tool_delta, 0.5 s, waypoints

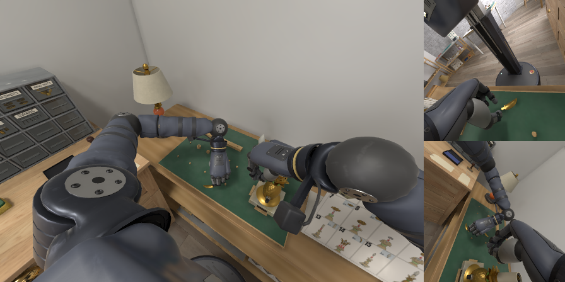R 118 330 205, 8 98 16, -61 -8 79, 0, tips 15 43 124, 24 50 125, 6 51 125, -10 42 61, -22 40 55. L 12 555 321, 0 100 0, -4 0 100, 7, tips 15 -31 124, 16 -63 125, 6 -43 74, -10 -40 66, -21 -39 60. Base. Camera 612, 0 71 70, 100 0 0

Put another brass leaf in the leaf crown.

R510503509499499498501t500501499i499501500m500497498r500500499l500500500 L500500500500500500499t501500500i500500500m500500501r500500500l501500500
